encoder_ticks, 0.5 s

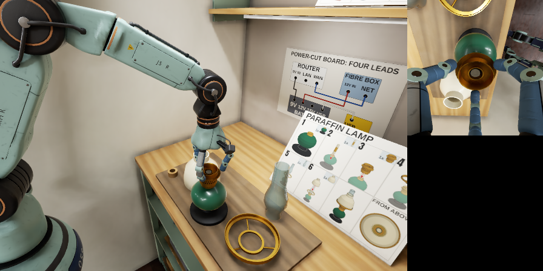R joints 5 17 97 1 58 -168, 475 -37 191, 0 0 -100, -96 29 1, 68, tips 0 -42 146, 36 21 146, -37 21 146. Torso joints 269. Camera 266 -525 613, 32 80 -50, 92 -39 -2
2100,2242,3156,2059,2705,135,68,0,-42,146,36,21,146,-37,21,146,269

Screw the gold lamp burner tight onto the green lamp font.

2100,2241,3157,2059,2704,189,40,0,-28,144,20,12,143,-20,12,142,269
